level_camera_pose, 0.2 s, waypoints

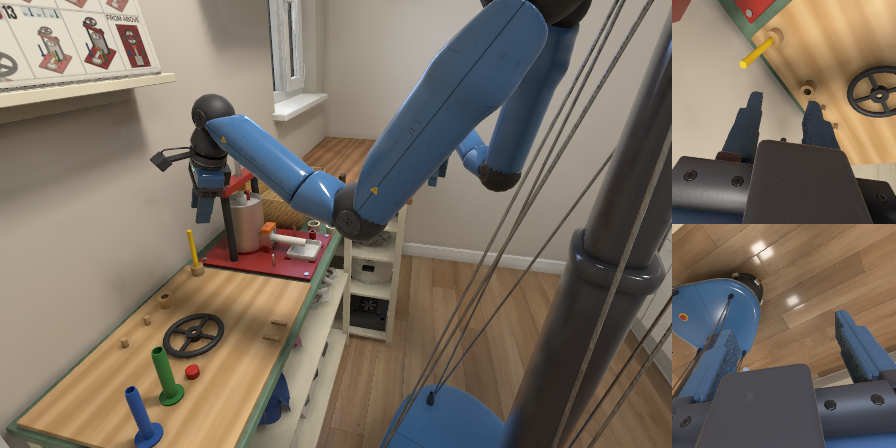R 355 415 1137, 0 100 0, 53 0 85, 94. L -293 326 681, -33 93 17, 44 31 -84, 41. Base. Camera 557, 0 47 88, 100 -1 0
R589604534500600500553500585094 L427582420467593517544531416041 B500500500

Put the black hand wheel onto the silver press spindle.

L427592407474596510549522416041
